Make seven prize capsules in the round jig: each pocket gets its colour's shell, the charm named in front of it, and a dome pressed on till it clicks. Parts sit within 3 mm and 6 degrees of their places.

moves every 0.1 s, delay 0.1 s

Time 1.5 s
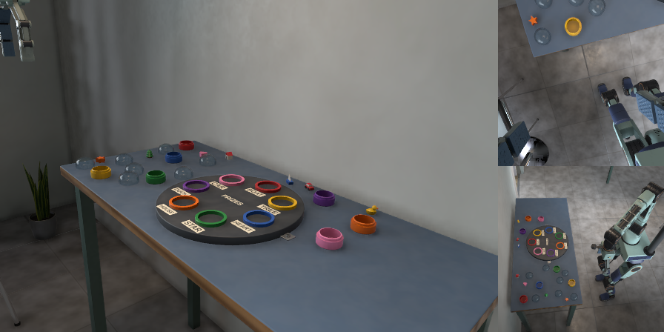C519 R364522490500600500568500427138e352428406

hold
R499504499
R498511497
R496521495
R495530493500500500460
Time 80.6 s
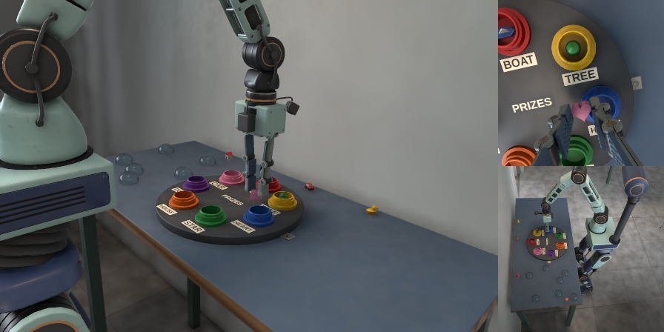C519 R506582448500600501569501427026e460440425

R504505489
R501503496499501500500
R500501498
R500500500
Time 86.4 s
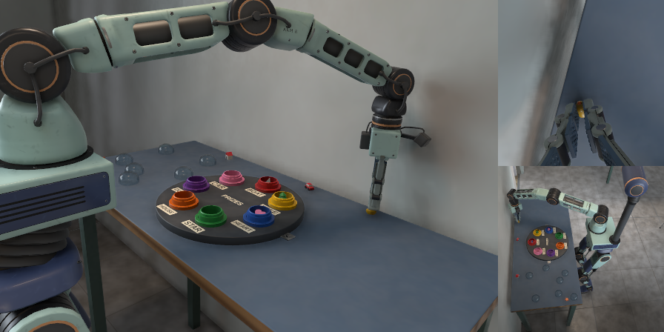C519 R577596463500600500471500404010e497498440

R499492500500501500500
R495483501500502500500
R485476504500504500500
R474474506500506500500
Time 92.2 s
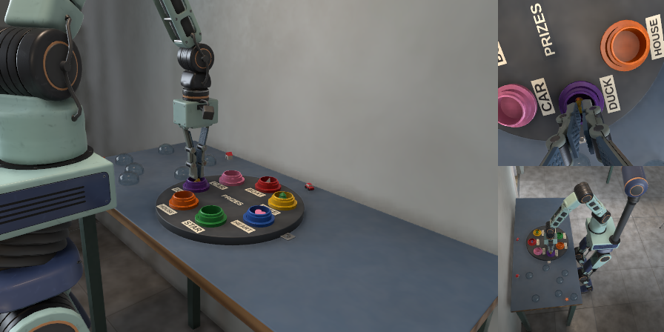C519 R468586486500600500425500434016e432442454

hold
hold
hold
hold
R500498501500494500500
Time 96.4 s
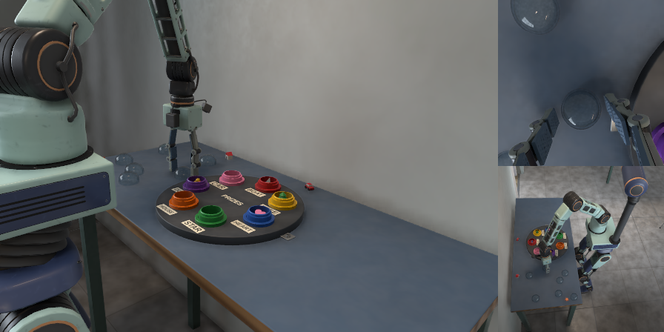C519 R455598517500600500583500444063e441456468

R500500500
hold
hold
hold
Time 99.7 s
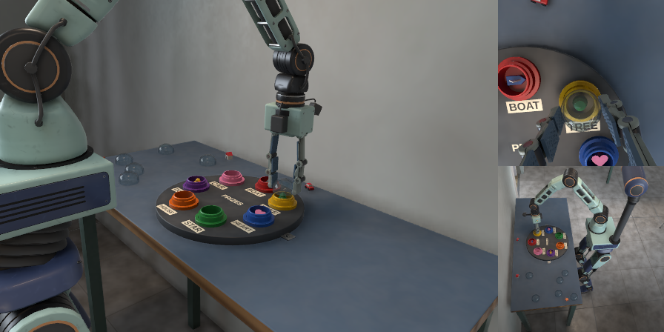C519 R522586464500600500579500438053e471451433

R500508500
R500504500
hold
hold
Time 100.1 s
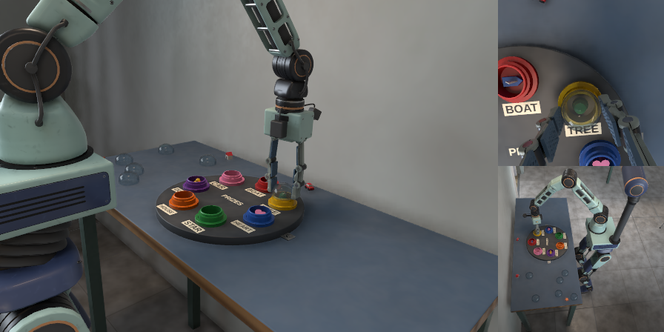C519 R522588464500600500579500438053e472452433

hold
R500501500
R500502500
R500503500
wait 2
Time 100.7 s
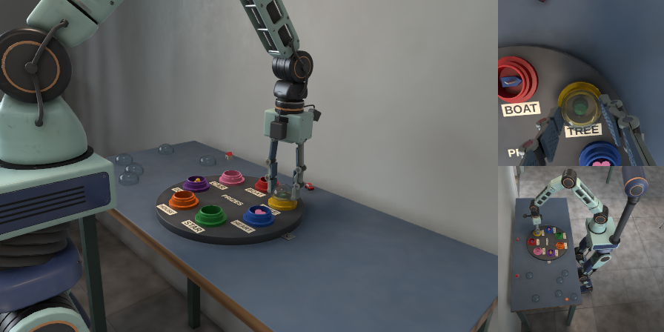C519 R522589464500600500579500438053e472452433

R500503500
R500506500
R500507500
R500508500
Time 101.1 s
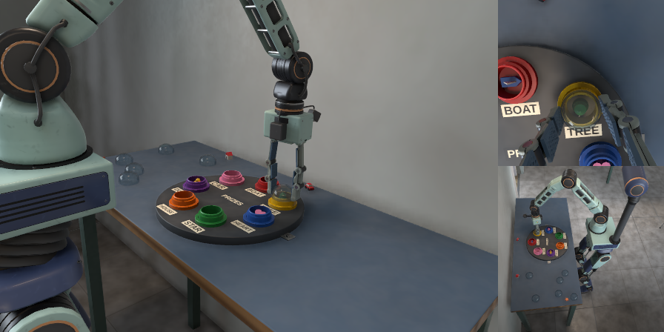C519 R522589464500600500579500438053e473452434

R500508500
hold
R500505500
R500501500500500500510
R500500500
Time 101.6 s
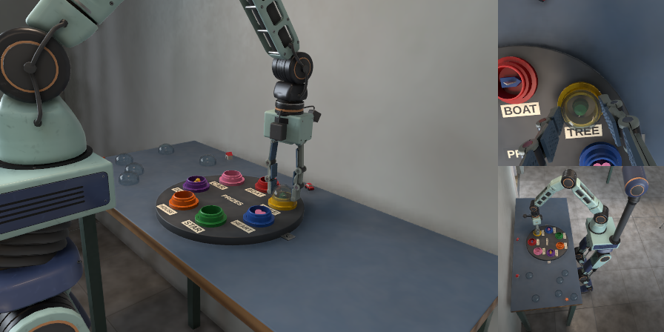C519 R522589464500600500579500438054e473453434

R500499500
hold
hold
hold
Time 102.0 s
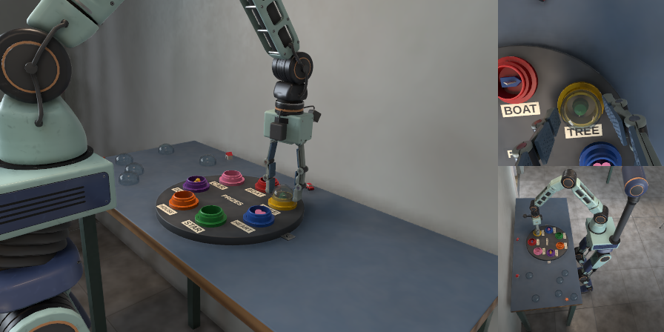C519 R522589464500600500579500438063e473452434

R500494500500496500500
R501487501500491500500
R504480506500487500500
R508478513500483500465
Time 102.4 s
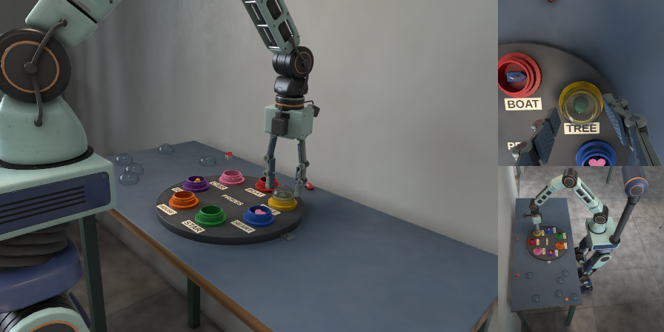C519 R523584465500600500586500448063e471450432

R513483522500481500500
R518490529500480500500
R521499534500481500500
R521505534500481500500
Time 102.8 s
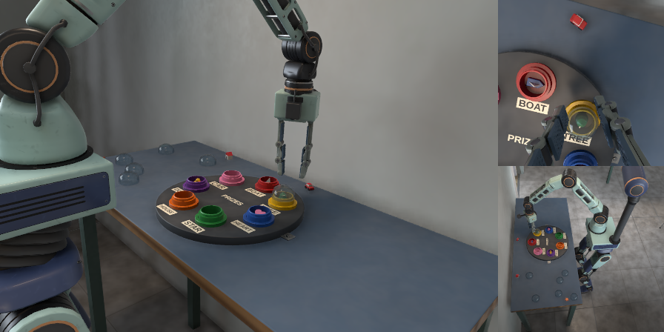C519 R530579476500600500597500475028e475455434

R520508534500481500500
R520510533500481499500
R520511532500481499500
R520512531501481499500
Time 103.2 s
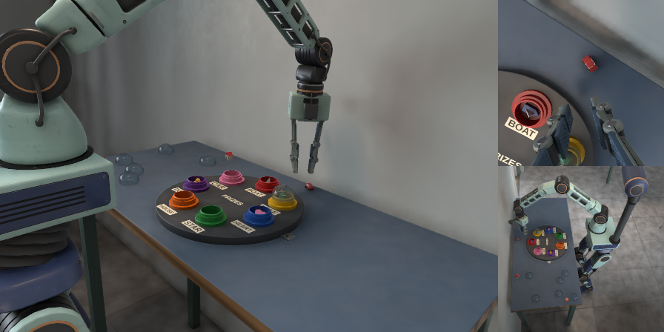C519 R539583491500600499600500504028e482468441

R517512527501481500500
R512511519500482500500
R507508511501485499500
R503506506501489499500
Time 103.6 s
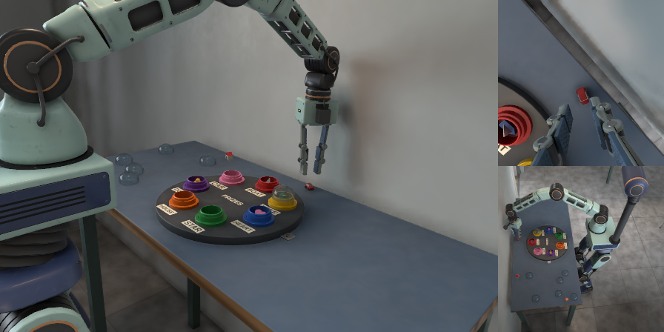C519 R544588500499600499595501530028e487479446

R502503502
hold
hold
hold
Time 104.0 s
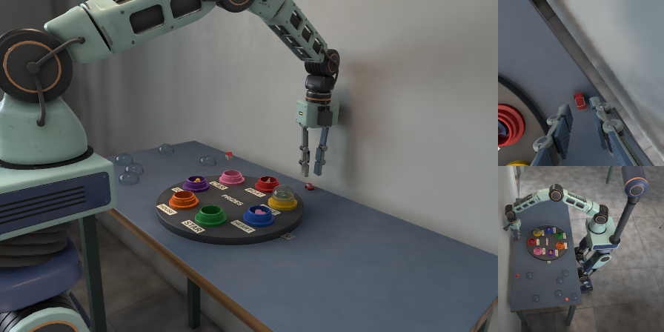C519 R545589500500600500594500535028e487480446

R499509500500499500500
R499517501500498500500
R499518501
R500512501
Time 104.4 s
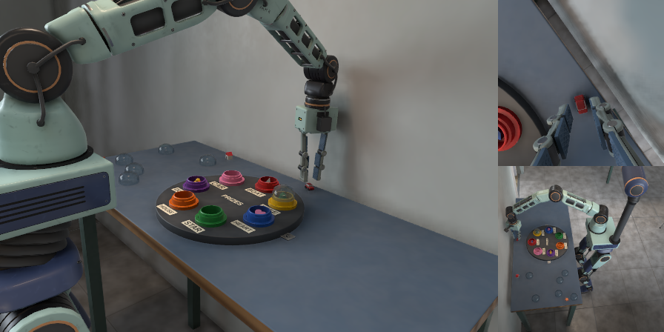C519 R544594501500600500593500536028e488483447

R499507500
R499504500500500500480
R500503500
hold
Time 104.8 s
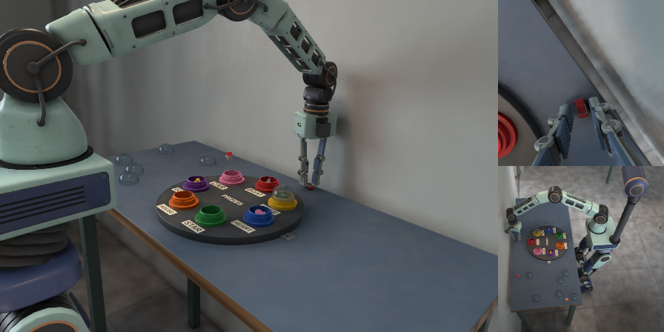C519 R544596501500600500593500536016e489484447

hold
hold
R498493500500499500500
R495486500500498500495
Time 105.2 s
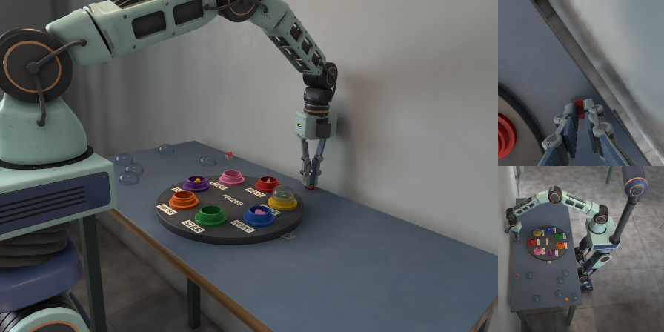C519 R544596501500600500593500537012e488483447

R486479499500496500500
R476476499500493500500
R466477499500493500500
R458480499500493500500
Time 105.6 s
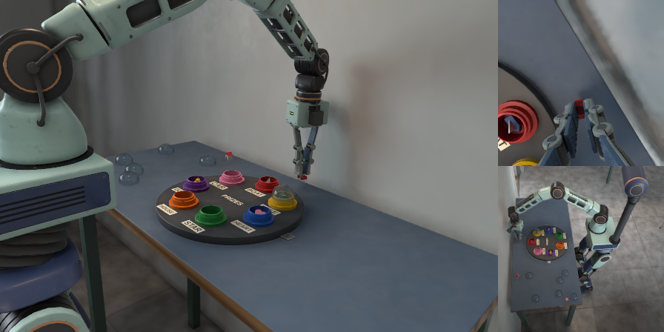C519 R535586500500600500590499544011e483471444

R454484499499493500500
R453487499499493501500e481473493
R452490499499493501500
R453493498500493501500
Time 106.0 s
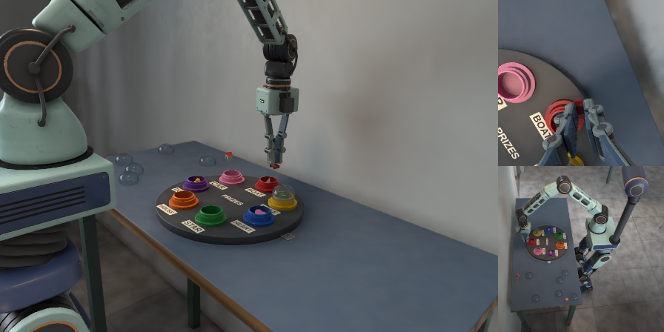C519 R514580500501600500584499554011e474457441

R451496499500493501500
R452499499500493501500
R462505499499493501500
R474510499499493501500
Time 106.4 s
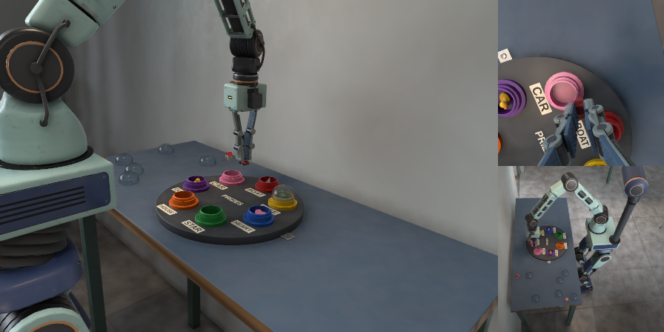C519 R495580499501600500578499562011e466450441

R485512500500495501500
R494510500500497500500
R499506500
hold
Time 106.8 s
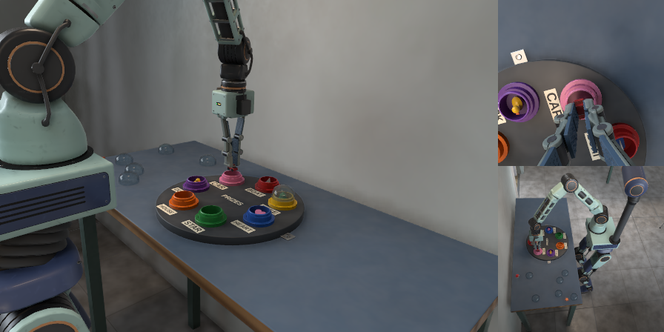C519 R491584499500600500575500567011e466451443

hold
R500500500
R500501500
R499506500
R499512501
R499512501
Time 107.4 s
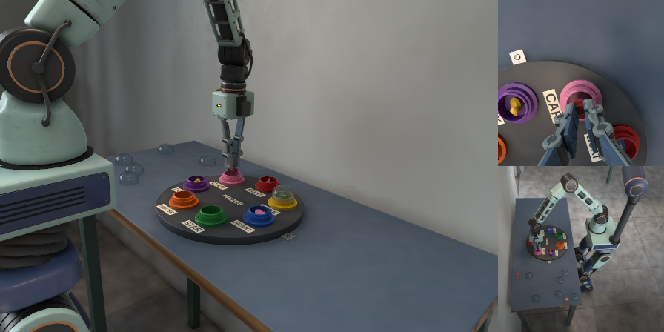C519 R490586499500600500575500566011e466452444

R500507500
hold
R500500500501500500510
R500500500500500500509
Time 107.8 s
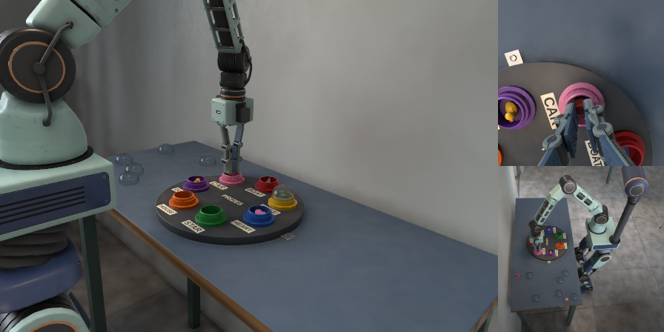C519 R490588499500600500575500566012e467453444

R500500500
hold
hold
hold
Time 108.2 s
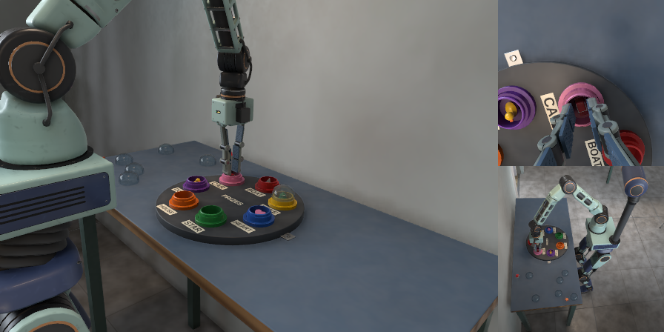C519 R490588499500600500575500566020e467453445

R497495504500502500500
R492491510501505500500
R485490519501510500500
R479493527500514500540
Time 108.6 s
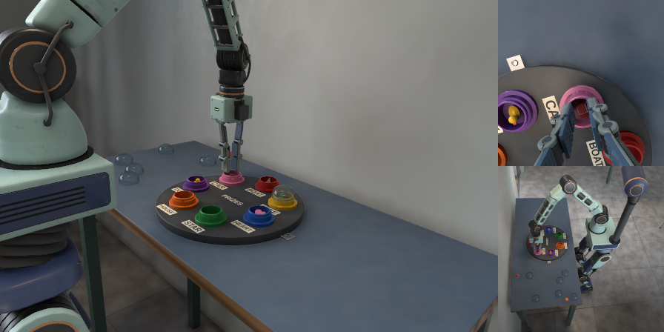C519 R488586502500600500578500562021e464452446

R474496534500516500540
R470498538500517500540
R469499539500516500539
R469500540500516501500
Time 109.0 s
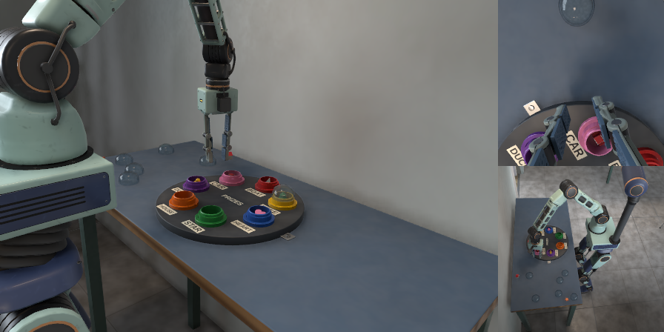C519 R475584520500600500592500539056e456455457

R470501540500516501500
R470501539500517500500
R469501539501517500500
R469501540501517500500
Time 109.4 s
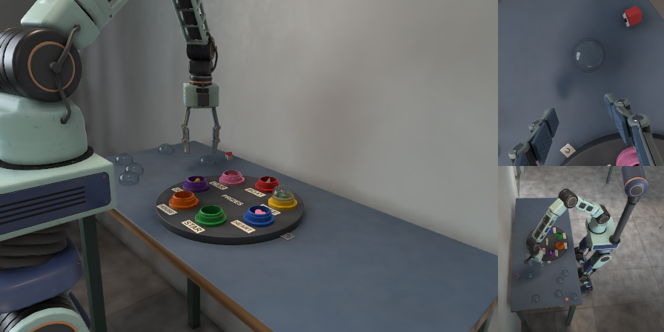C519 R461585537500600500599500514068e448461469

R470502539500516500500
R470502539500516500500
R469501539501516500500
R469502540501516500500
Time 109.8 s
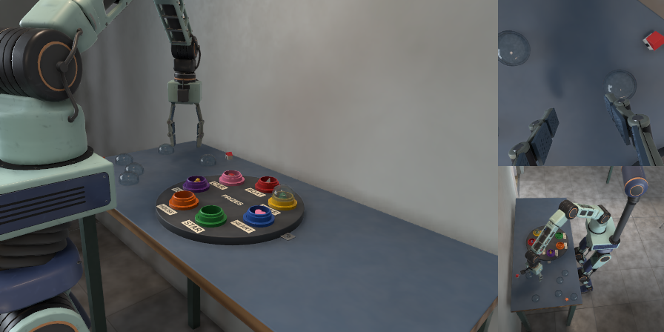C519 R450585552500600499600500493068e439470479

R469503540501516500500
R471504539500517500500
R476504532500517500500
R481506525501515500500
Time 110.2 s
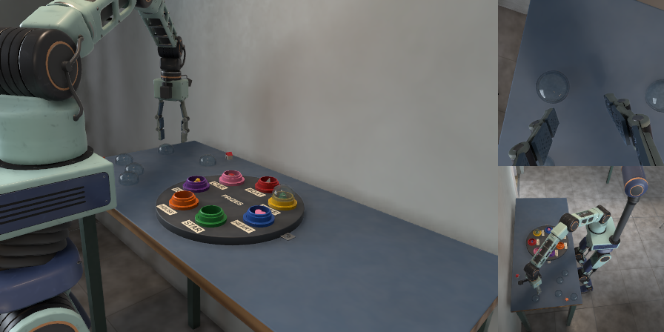C519 R437586569500600499595500468068e429485489

R489506516501511500500
R494505509501507500500
R498503504
hold
